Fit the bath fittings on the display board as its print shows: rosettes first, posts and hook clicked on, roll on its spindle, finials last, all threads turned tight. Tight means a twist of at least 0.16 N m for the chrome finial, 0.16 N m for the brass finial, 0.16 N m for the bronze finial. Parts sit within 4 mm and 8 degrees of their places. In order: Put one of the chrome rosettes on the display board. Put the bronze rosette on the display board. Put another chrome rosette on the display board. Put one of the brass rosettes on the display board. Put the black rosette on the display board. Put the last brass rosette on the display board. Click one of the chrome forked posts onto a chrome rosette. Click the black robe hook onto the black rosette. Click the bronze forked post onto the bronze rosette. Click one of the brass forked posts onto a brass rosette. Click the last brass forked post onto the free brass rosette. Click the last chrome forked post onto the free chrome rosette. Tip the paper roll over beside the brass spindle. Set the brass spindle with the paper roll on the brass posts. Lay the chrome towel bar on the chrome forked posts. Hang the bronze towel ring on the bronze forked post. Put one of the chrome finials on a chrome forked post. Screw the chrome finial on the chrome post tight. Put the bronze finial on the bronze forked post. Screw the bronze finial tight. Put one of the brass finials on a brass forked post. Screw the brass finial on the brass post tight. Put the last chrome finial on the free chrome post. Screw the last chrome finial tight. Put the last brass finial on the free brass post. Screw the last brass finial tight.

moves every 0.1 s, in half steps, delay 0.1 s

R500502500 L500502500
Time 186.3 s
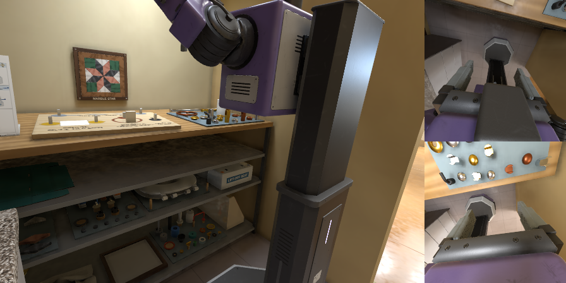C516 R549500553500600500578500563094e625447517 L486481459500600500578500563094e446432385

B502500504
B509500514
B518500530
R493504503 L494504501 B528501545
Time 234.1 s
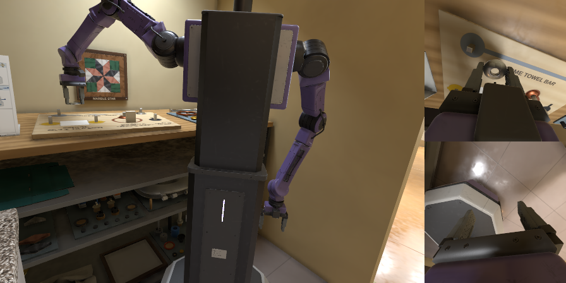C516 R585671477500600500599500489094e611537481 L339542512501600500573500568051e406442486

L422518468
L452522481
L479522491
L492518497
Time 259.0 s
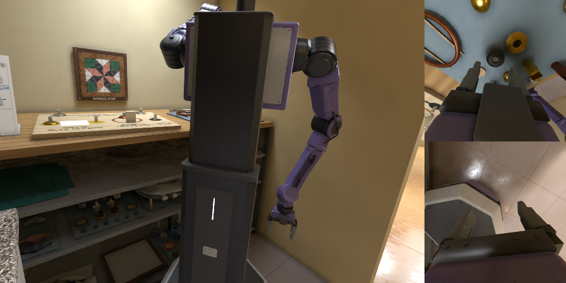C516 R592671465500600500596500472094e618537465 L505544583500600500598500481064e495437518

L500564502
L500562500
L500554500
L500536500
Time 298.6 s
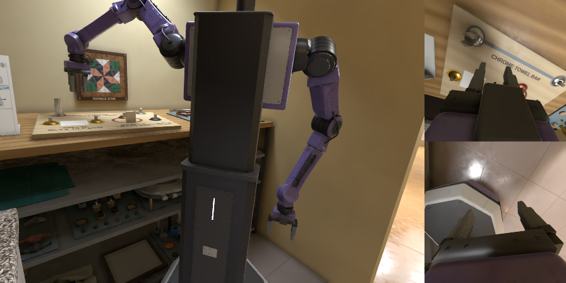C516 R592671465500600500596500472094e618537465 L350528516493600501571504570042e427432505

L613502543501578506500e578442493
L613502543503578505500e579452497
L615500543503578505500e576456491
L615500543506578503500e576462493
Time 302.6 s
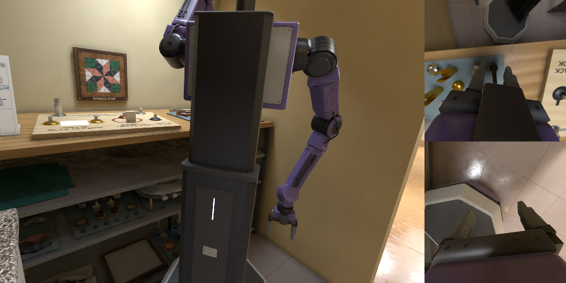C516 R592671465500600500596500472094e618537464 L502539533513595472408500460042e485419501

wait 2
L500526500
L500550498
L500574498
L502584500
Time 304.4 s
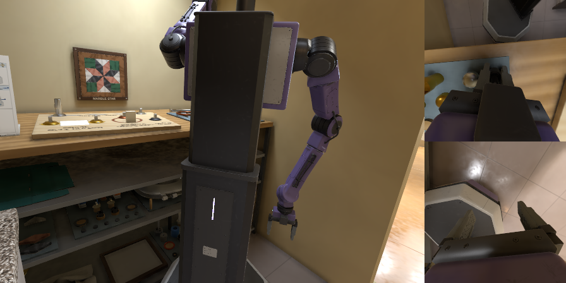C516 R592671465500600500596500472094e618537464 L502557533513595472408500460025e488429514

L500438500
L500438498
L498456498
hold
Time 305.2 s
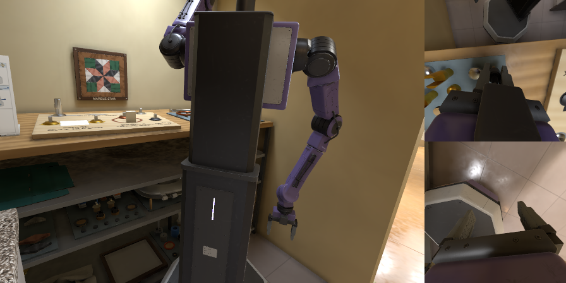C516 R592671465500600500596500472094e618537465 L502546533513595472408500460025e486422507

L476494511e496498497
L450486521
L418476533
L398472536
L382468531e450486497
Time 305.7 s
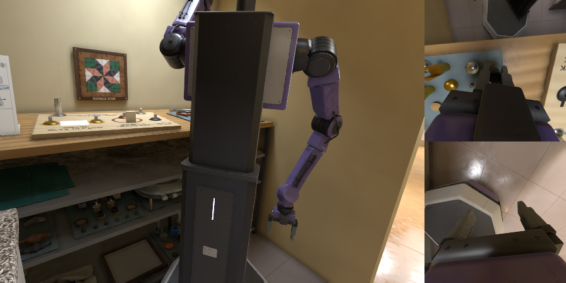C516 R592671465500600500596500472094e618537465 L496544536513595472408501460025e483421507

L377466525e453486493
L373466514e453484487
L372464502
L372466489
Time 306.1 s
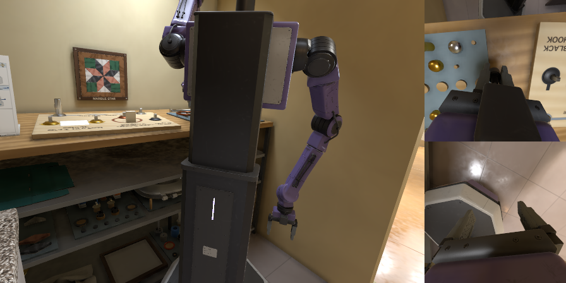C516 R592671465500600500596500472094e618537465 L477539540513595472409501460025e475419506

L376466478
L393472474e463484474
L415478475
L448486484
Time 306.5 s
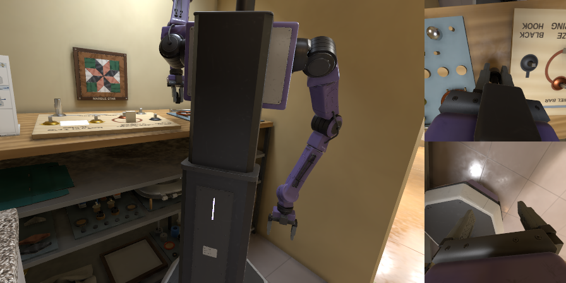C516 R592671465500600500596500472094e618537465 L456533538513595472409501460025e465416502

hold
L490498497
hold
hold
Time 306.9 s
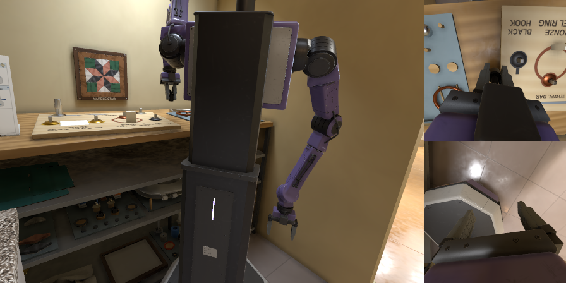C516 R592671465500600500596500472094e618537464 L451531536513595472408500460025e464416501

hold
B500500497
B500500489
B500500477
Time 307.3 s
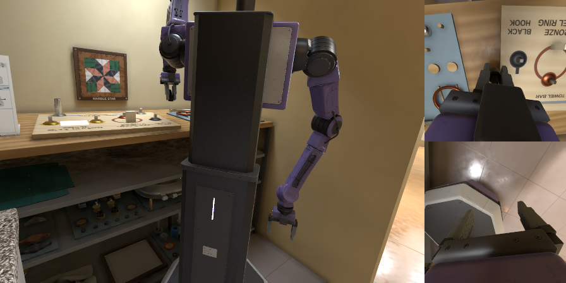C516 R592671465500600500596500472094e618537464 L451531536513595472408500460025e464416501

L502502500 B500500463
L504502501 B500500451
R500504498 L504502501500502500500 B500500441
B500500433
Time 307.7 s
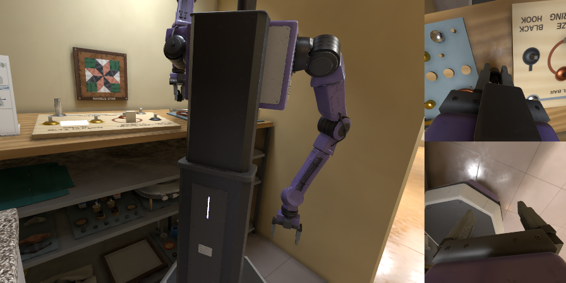C516 R595671457500600500592500461094e620537455 L463531544509595471404500471025e471416506

L502500500 B500500426
R500502498 B500500422
L502500500 B500500419
B500500418
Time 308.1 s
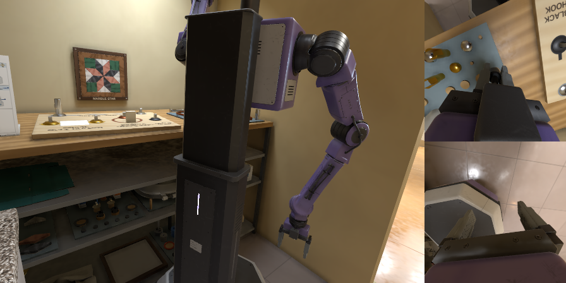C516 R598671438500600500580500440094e623537428 L491531554502595469400500495025e491416516

B500500419
B500500423
B500500429
B500500436
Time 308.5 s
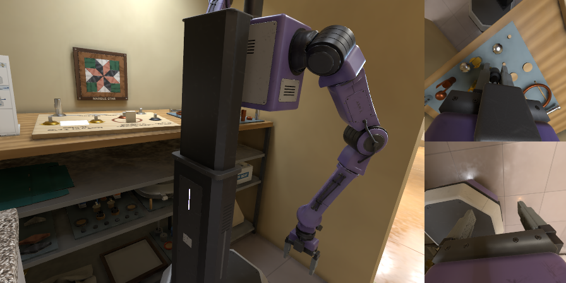C516 R597671421500600500565500424094e619537406 L519531558495595469402500518025e510416521

L498502500 B500500446
B500500456
R502502502 B500500468
B500500481
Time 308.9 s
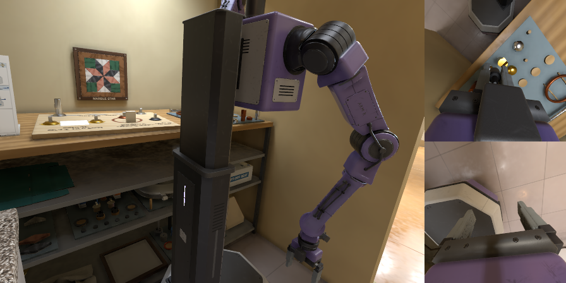C516 R595671410500600500554500416094e614537393 L535531557491595470405500531025e522416521

L498502500 B502500493
L496502501 B511500500
B523500501
B529500501
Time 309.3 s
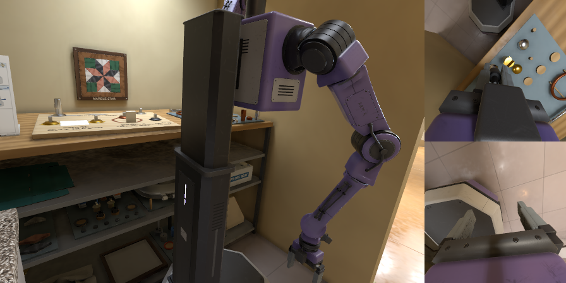C516 R598671412500600500553500415094e617537394 L539531558491595471405501532025e526415524

B523500500
B510500502
B501500508
B498500518
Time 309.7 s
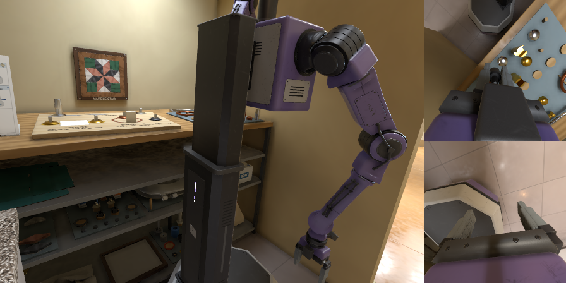C516 R604672416500600500554500416094e622537398 L545532562490595470405500531025e531416527

B499500530
L503504505 B500500540
R503504505 L503504505500498502500 B500500549
B500500557
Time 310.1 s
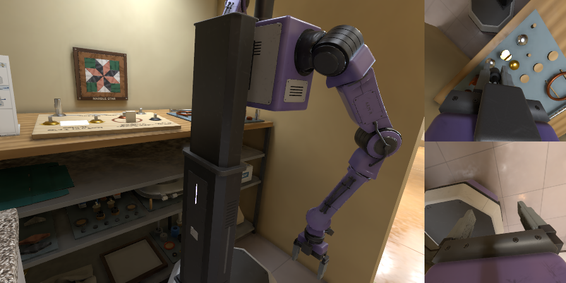C516 R605672424500600500562500422094e626537408 L531532563494595470402500521025e521416526

B500500564
B500500571
L500502500 B500500576
B500500581
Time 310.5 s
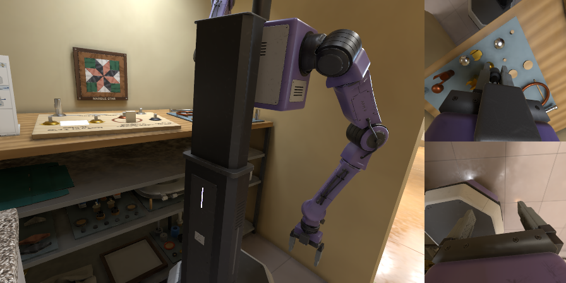C516 R607671437500600500575500433094e629537422 L510531561499595469400500503025e509415524

L498502500 B500500583
B500500585
B500500585
B500500585
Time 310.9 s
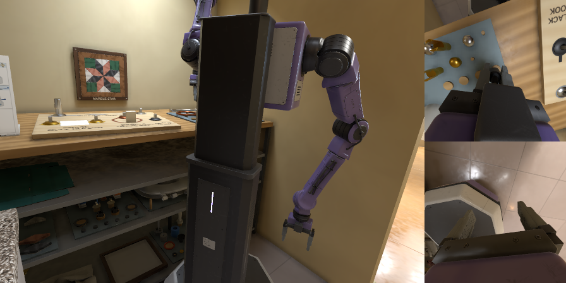C516 R605671456500600500588500453094e631537446 L481531553506595470402500479025e490415517

B500500582
B500500578
B500500573
B500500567
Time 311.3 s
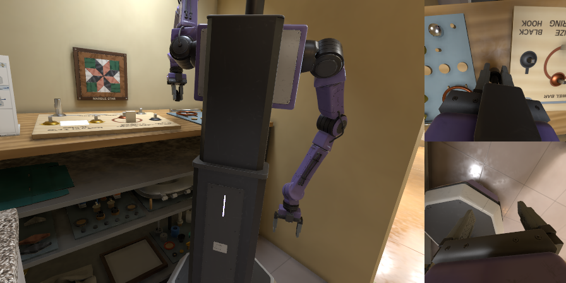C516 R599671473500600500597500475094e626537470 L456531539513595472410500457025e472415506

B500500559
L502502500 B500500551
B500500542
B500500532
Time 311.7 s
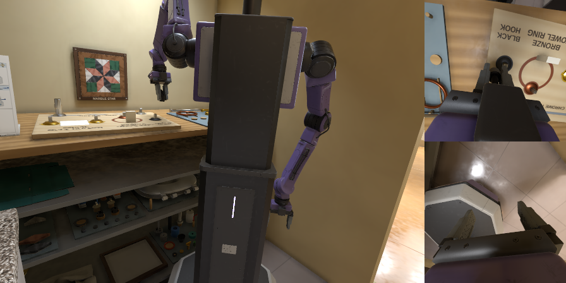C516 R593671484500600500600500491094e619537486 L441531526518595475418500443025e462415495

L502500502 B500500522
B500500511
R502502498 L504500503
hold
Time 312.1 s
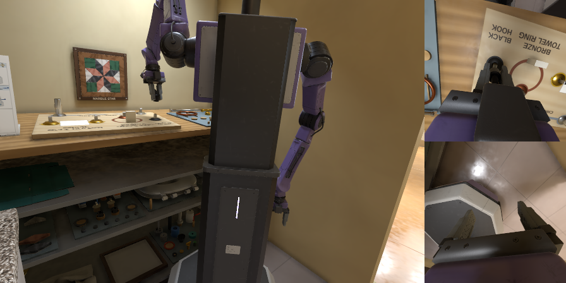C516 R590671487500600500600500496094e616537493 L436531521519595476421500439025e458415490

hold
hold
hold
B500500502
B500500512
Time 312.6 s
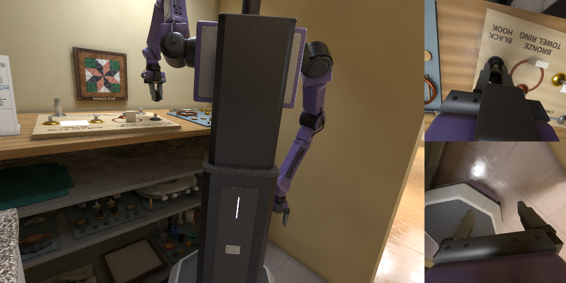C516 R591671487500600500600500496094e616537492 L437531522519595476421500439025e458415491

B500500529
L498502498 B500500548
R498502502 B500500561
B500500566
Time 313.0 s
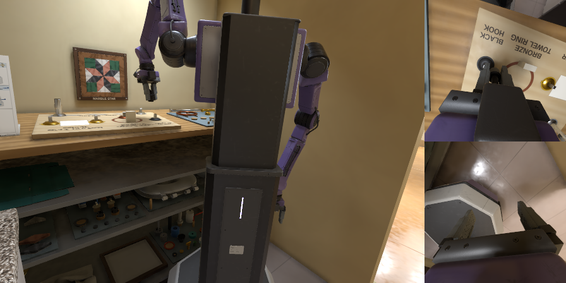C516 R585671494500600500600500508094e609537502 L428531510521595478429500430025e453415482

L498502498 B500500563
B500500554
B500500538
B500500519
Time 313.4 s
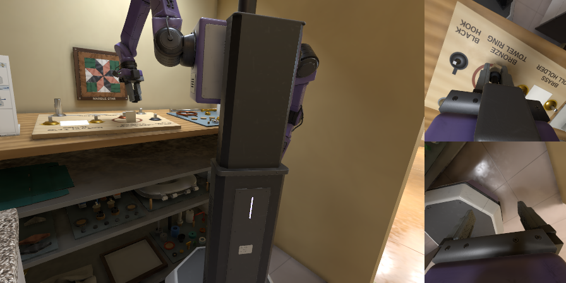C516 R576671502500600500597500522094e600537512 L418531494525595481440500420025e448415471

R502502498 L502500502
L503500505
hold
hold
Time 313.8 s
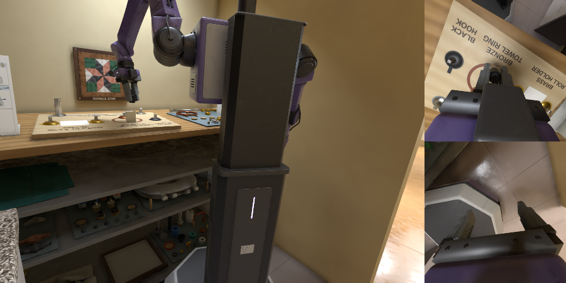C516 R575671502500600500597500524094e598537515 L417531493525595482441500419025e447415469

hold
L513508520500514500500
L528516544500530500500
L546524571500548500500e499516534
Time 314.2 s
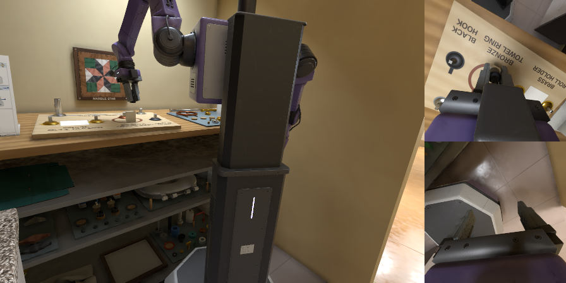C516 R575671502500600500597500524094e598537515 L419532495524595480437500423025e447416470

L556532589502560498500e481522534
L561536598502566498500e463530531
L561538598504566499500e451536533
L552538588504558499500e447540533
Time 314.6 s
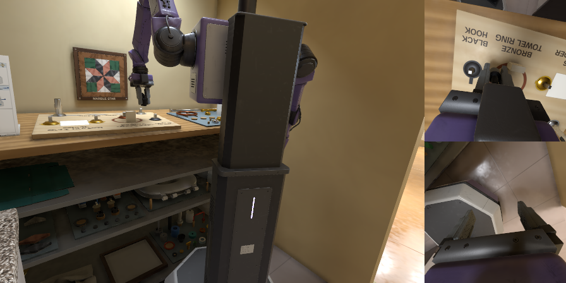C516 R575671502500600500597500524094e598537515 L427536507517595474417500445025e445419475

L544538573504546499500e449540531
L529534551502530498500e458536524
L516530529e467528515
L506524511e475520506
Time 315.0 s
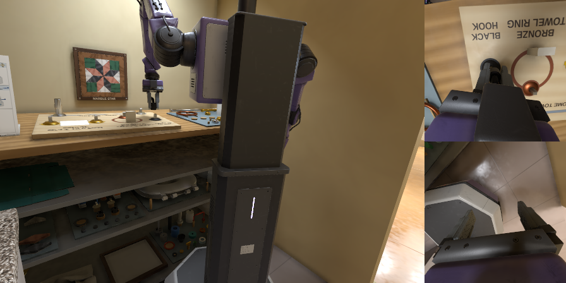C516 R575671502500600500597500524094e598537515 L433542519511595471406501467025e437425480

Le478512499
L500510500
hold
hold
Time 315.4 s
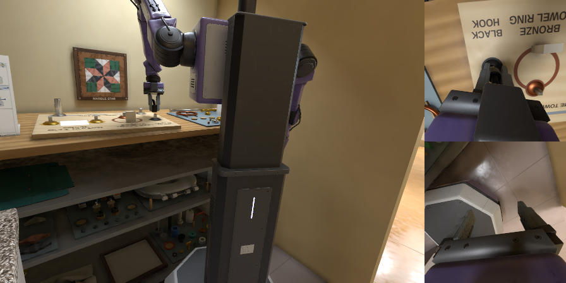C516 R575671502500600500597500524094e598537515 L434544519511595472405502468025e434428481

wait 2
L502504500
L506506501
L508510503502500500500
L508512503
